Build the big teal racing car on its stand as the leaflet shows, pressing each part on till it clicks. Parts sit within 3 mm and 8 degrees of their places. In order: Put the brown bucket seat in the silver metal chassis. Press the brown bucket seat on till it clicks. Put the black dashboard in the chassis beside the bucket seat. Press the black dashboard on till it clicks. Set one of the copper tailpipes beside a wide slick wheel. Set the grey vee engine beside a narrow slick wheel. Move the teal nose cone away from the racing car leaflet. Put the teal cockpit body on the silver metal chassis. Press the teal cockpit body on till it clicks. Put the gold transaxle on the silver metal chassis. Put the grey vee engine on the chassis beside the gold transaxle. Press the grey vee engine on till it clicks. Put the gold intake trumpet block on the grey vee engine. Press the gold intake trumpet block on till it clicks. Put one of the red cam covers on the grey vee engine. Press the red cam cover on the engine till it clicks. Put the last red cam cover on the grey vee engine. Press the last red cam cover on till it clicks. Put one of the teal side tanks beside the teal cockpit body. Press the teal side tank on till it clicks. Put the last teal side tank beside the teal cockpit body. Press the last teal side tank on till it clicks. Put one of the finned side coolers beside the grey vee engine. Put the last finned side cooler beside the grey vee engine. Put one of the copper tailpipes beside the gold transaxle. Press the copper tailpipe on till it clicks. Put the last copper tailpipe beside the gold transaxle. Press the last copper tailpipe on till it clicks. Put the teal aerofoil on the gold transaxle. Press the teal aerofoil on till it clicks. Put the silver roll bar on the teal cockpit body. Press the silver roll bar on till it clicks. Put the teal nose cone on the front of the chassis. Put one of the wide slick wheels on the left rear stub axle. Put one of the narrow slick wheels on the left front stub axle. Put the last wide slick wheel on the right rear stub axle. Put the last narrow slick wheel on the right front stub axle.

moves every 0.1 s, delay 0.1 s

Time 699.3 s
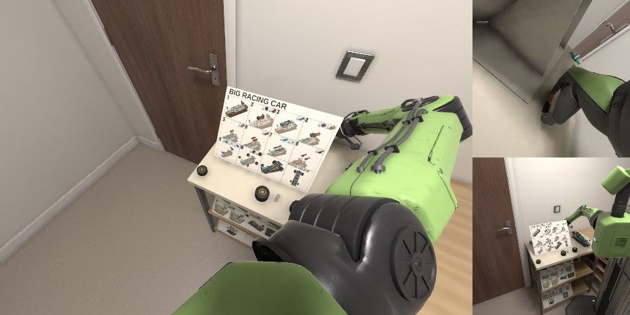C552 R587651380505599513406500535029t515516625i515577625m506544574r490540566e595557315 E462552

Rt500499500i500499500
Rt500507499i500494499m500500499r500500499
Rt501515498i501487498m500500497r500500497
Rt501521496i502481496
Rm500500497r500500497
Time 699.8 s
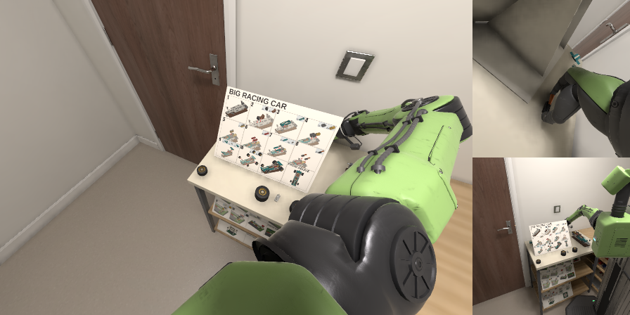C552 R587651380505599513406500535026t515518624i515574625m506544572r490540564e595557315 E462552

Rt502521495i503479495m500500497r500500497
Rm500500497
Rm500500497r500500497
Rt501520496m500500497r500501497
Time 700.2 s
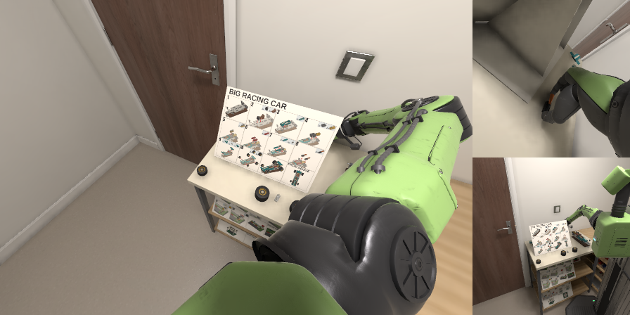C552 R587651380505599513406500535025t515519624i516574625m506544568r490540560e595557315 E462552

R500499500
R500495500m500500497r500501497e500495501
R499490500e500490501
R499485499m500500497r500501498e500484500
